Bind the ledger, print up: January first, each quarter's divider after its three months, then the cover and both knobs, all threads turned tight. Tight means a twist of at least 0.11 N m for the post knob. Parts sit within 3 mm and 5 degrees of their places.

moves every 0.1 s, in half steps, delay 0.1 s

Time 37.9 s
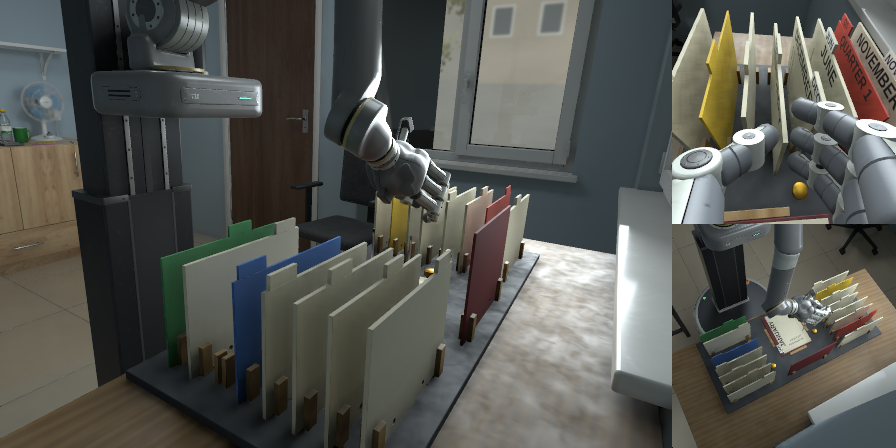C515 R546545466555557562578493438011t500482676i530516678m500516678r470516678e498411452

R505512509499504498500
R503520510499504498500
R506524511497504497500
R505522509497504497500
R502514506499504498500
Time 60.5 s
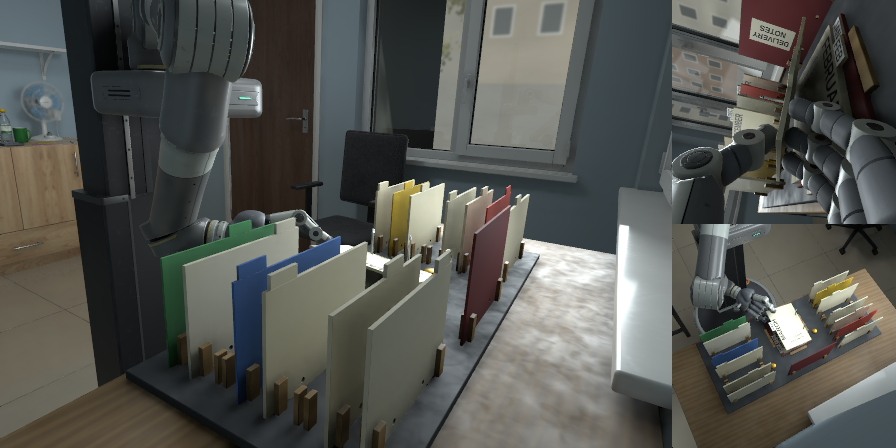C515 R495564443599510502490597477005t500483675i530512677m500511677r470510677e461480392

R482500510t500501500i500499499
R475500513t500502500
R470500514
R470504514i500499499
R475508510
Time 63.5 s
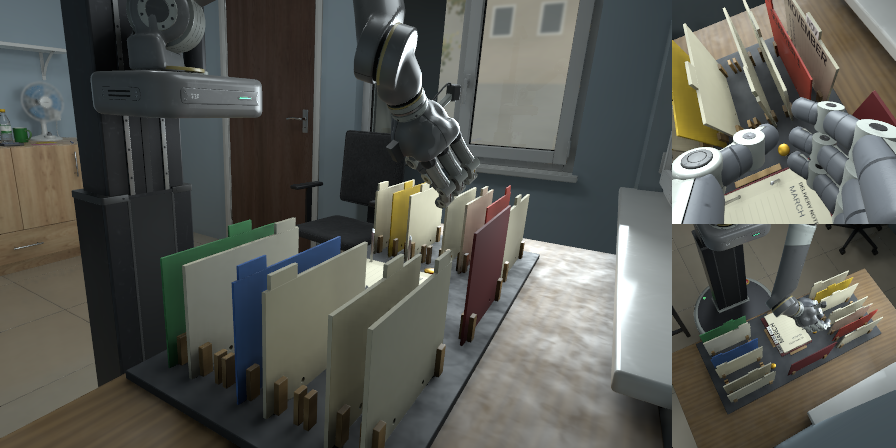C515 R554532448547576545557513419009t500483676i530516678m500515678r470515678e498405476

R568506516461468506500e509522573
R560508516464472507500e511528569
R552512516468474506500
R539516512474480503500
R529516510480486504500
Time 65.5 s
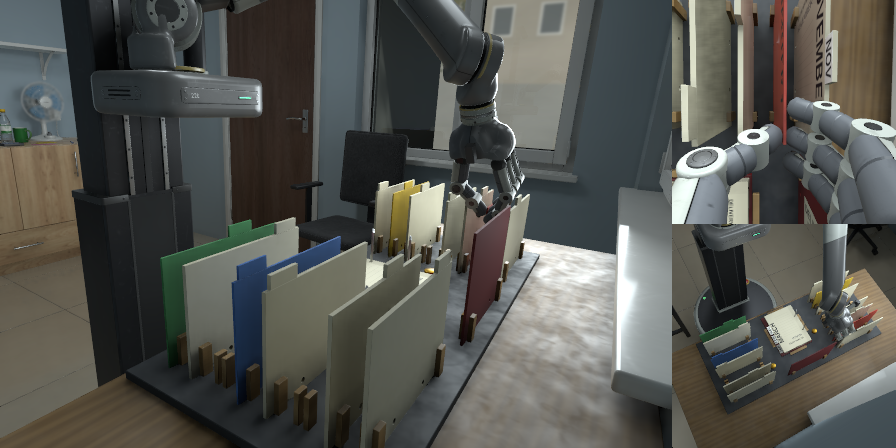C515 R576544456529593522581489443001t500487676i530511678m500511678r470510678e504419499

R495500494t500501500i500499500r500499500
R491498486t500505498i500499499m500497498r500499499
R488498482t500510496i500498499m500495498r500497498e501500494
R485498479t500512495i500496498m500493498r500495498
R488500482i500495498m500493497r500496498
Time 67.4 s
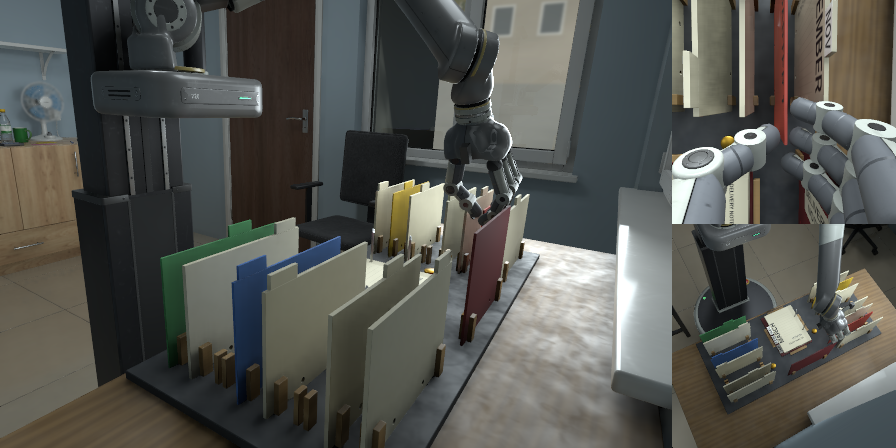C515 R572544450529593522581489443010t500483676i530515678m500516678r470512677e504418496

R500498500505500496500r500503501
R498498501508502494500
R500502503511502491500
R501504502512502490500r500501500
R500506500512502490500
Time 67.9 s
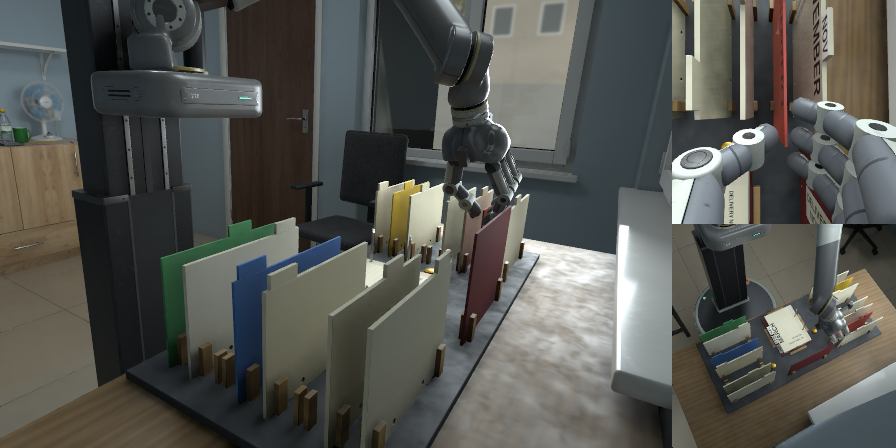C515 R572544451534590528580488441011t500482676i530515678m500516679r470515678e504417491

R498508501514502489500
R498510501517502483500
R500512500522502479500
R499514498526502478500e515522436
R499516498528502477500
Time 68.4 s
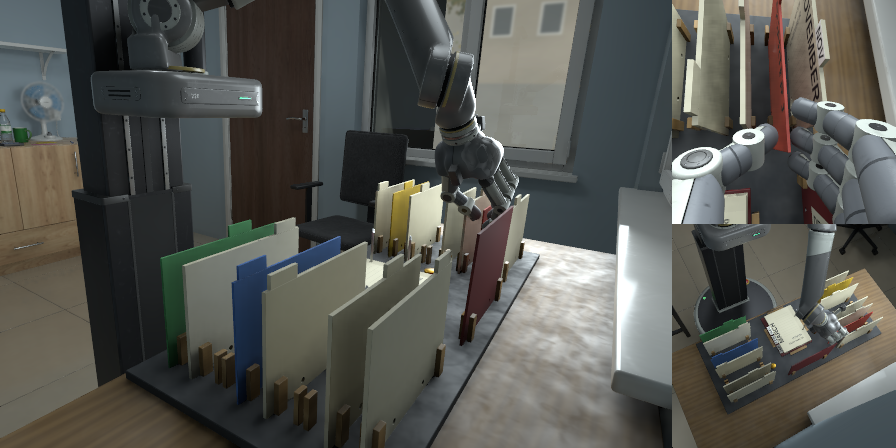C515 R572546451546580539577486438011t500482676i530515678m500516679r470516678e506417481

R500518500528502477500
R500516500528502477500
R500512500526502478500
R500512500520502483500
R498510501514502489500
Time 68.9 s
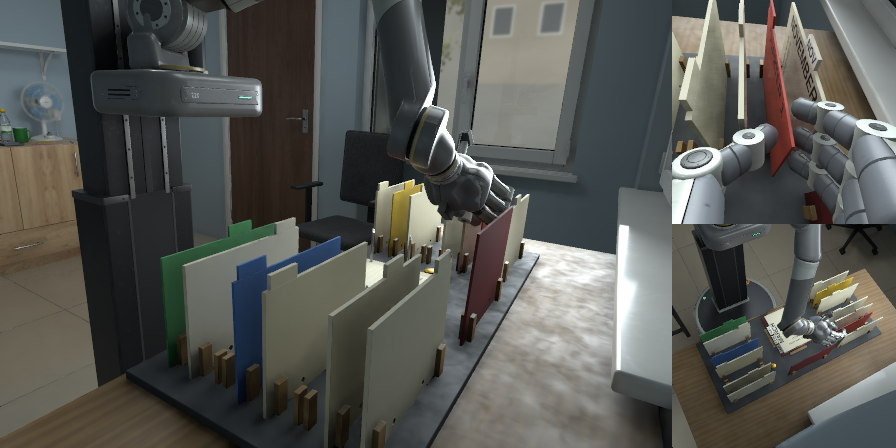C515 R573550452562555556572487432011t500482676i530515678m500516679r470516678e509429460

R498504501509502492500
hold
R500500500502500499500
hold
hold
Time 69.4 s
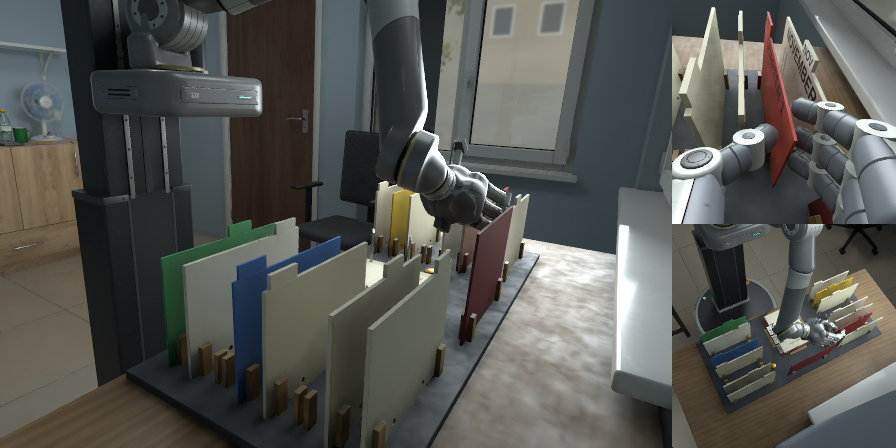C515 R573550452565548558571487431011t500482676i530515678m500516679r470516678e509431456

R500500500t500505500i500496500m500494499r500495500
R501500502
Rt500505500i500496500m500494500r500495500
R501502502t500505500i500495500m500495500r500495500
Rt500501500m500499500r500495500
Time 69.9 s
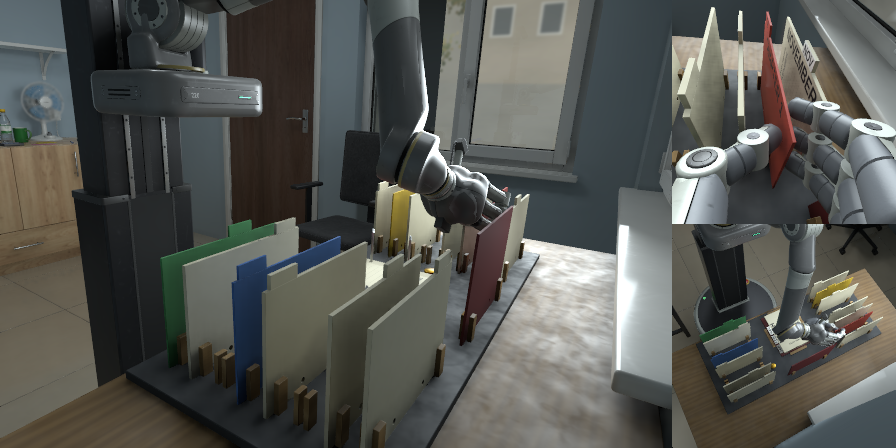C515 R573551452565548558571487431001t500487676i530511678m500511678r470511678e509431456

R499500498i500499500m500501500r500499500
Rt500510496i500496498m500494498r500495498
R499498498t500521489i500491495m500488495r500490495
R499488498t500528484i500486493m500484493r500486493
R499476498r500486493
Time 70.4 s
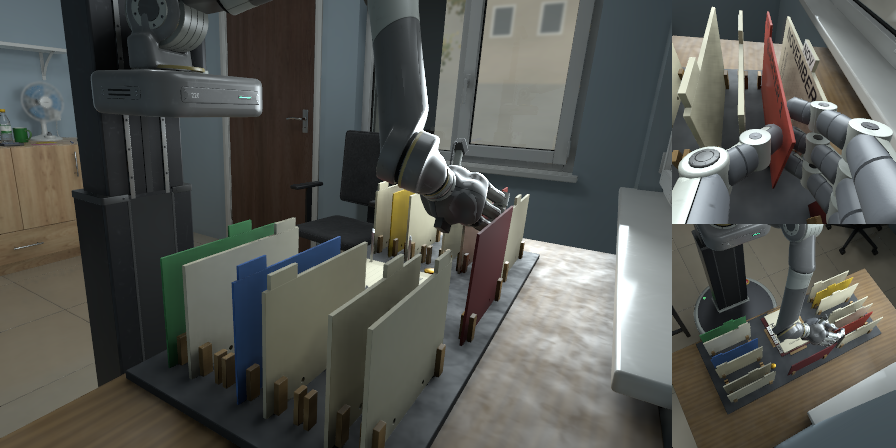C515 R573550452565549558571487431000t500489675i530510677m500509678r470509678e509430456

R500458500t500526486e492470515
R500446500i500486494
R499448498
R495456497504500499500
R485454491512502498500
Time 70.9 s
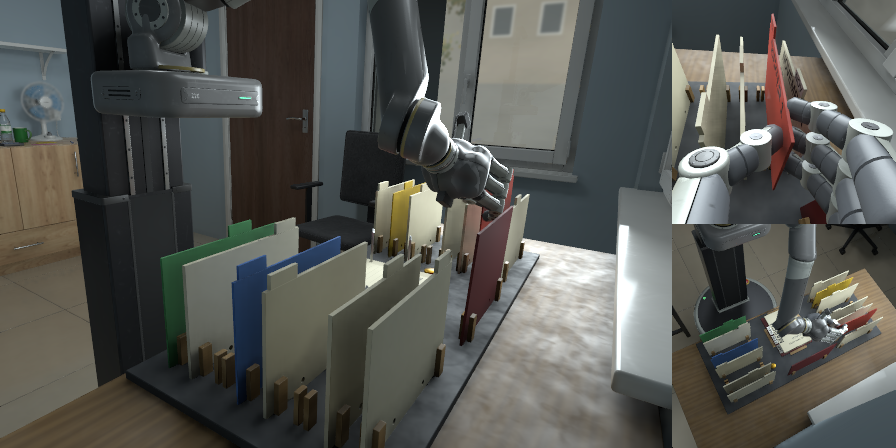C515 R572537452566548558571488430000t500489675i530510677m500509678r470508677e505420459

R473444486516502497500
R463430481524506498500
R457424476530510499500
R460430473533514499500e469470463
R464442475534518500500
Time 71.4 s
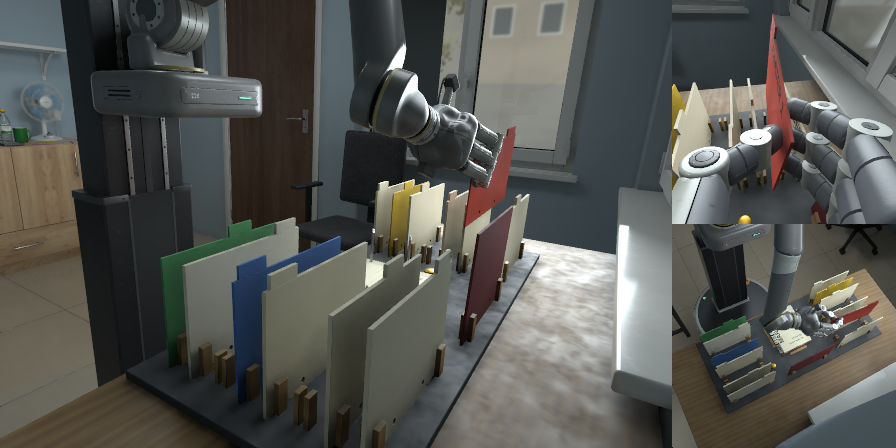C515 R564521447570536561565501424000t500489675i530510677m500509678r470508677e499411452

R465456477537522503500
R465464477536528506500
R460480483536530506500
R455492493536530506500
R444506502537528511500
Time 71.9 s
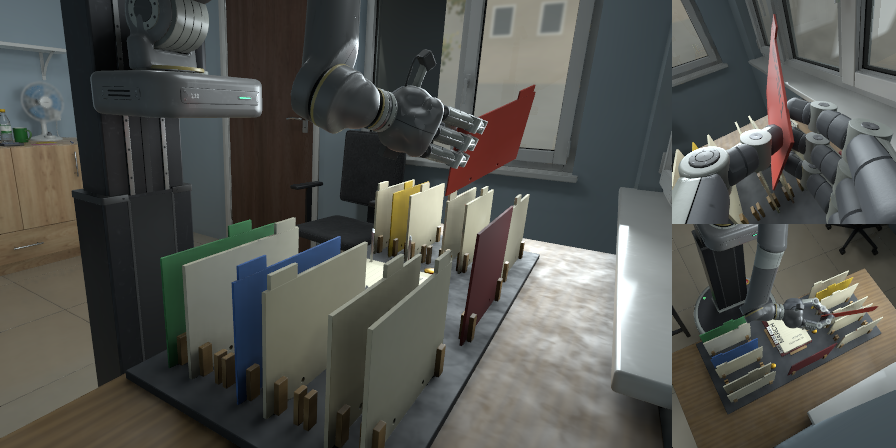C515 R553511441584520551544531416000t500489675i530510677m500509678r470508677e492406445

R431514508539526509500
R418526514540526508500e496528451
R410534517542526510500e496544439
R409542518543526508500e491560420
R411548511543526508500
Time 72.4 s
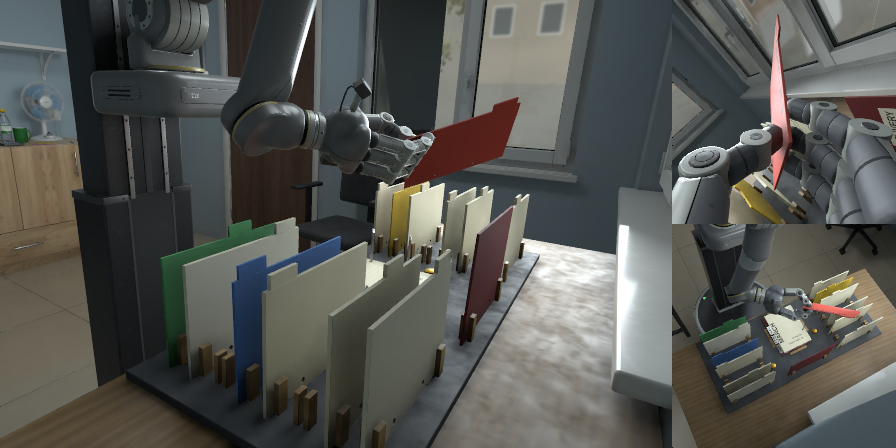C515 R532517444593513533517565426000t500489675i530510677m500509678r470508677e490410434

R417552504543526508500
R422554500544526506500
R425558497542526504500
R430558493541526505500
R435558497539526507500
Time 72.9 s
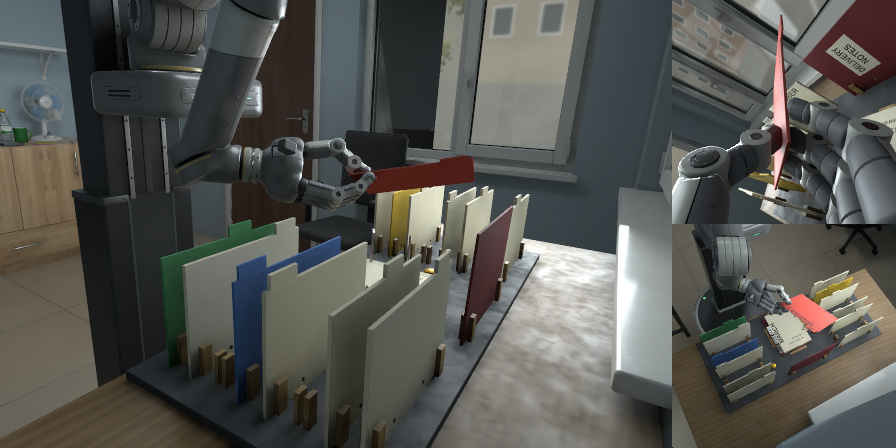C515 R510532444599510511496590457000t500489675i530510677m500509678r470508677e480436406

R440558500537524503500
R449554501531520503500
R460550502524516504500
R474542503515510503500
R488532502507504502500
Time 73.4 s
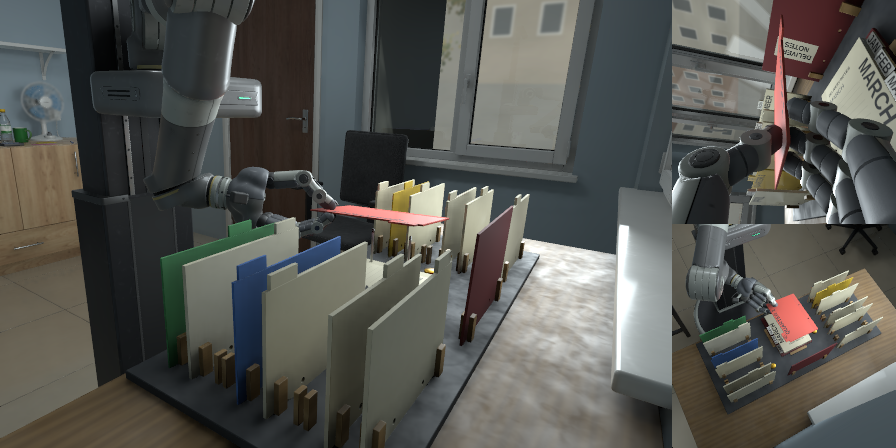C515 R496548444599513494487598488000t500489675i530510677m500509678r470508677e461466390

R496518498503502500500
hold
hold
hold
R500506500498500501500
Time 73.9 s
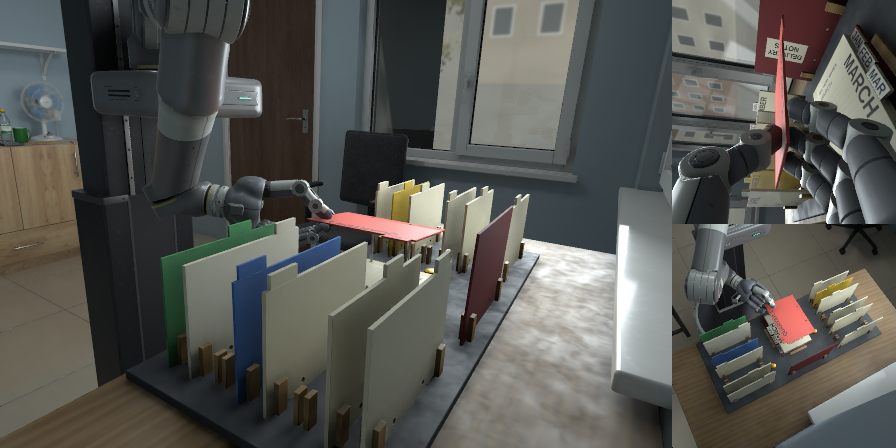C515 R495550443599513493487598489000t500489675i530509677m500509678r470508677e461469390

R502514499497500503500
R504516499497502503500
R504516499497502503500
R500512497
R500508497
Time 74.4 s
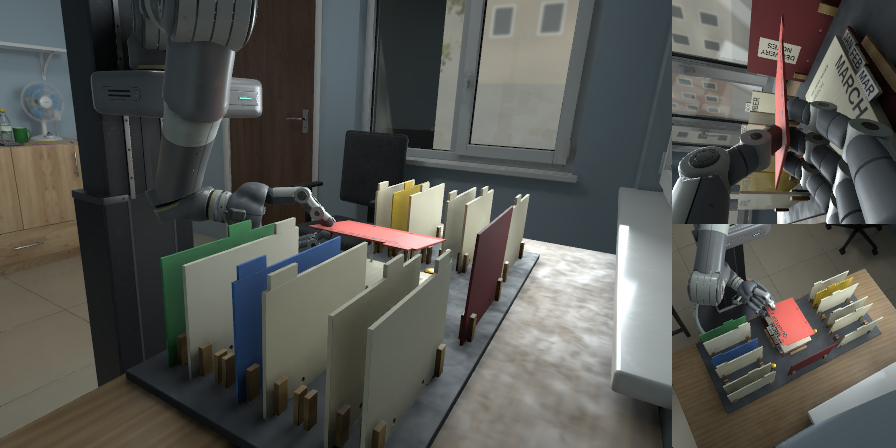C515 R496554443599515492484598487000t500489675i530509677m500509678r470508677e462471391

R501506502
R501506504
R498504504
R497504503
R497504500
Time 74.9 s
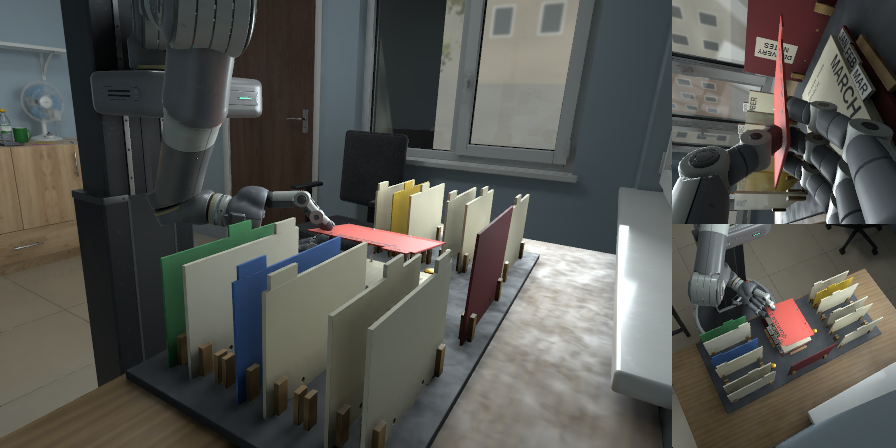C515 R496555443599515492484598487000t500489675i530509677m500509678r470508677e462473391

R499506498498500501500
R500516500495500504500
R501528502491500505500
R501534502488500507500
R501530502489500509500
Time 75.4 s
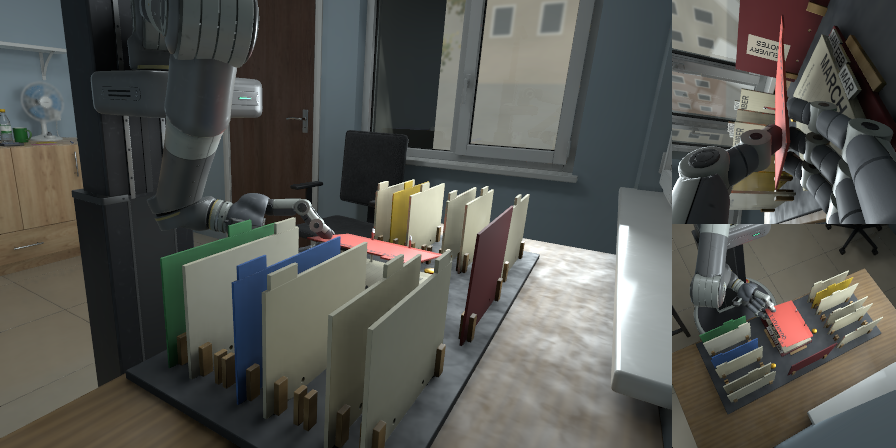C515 R496561443598518491481596481000t500489675i530509677m500509678r470508677e463477392

R501518502494500505500i500485493r500488495
hold
hold
hold
R500500500t500520490i500489495m500489495r500491496
